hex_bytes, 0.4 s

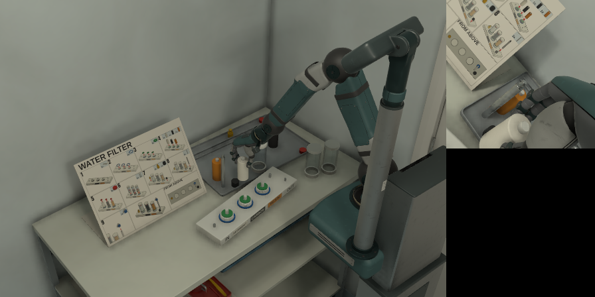R 58 1239 1541, 0 100 0, -77 0 63, 32, tips 15 23 124, 24 69 125, 6 70 125. Base. Camera 1378, -1 61 79, 100 1 0

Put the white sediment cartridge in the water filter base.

C1A64071A7FF7FC5ADD1C800800800800800800800800800800800800
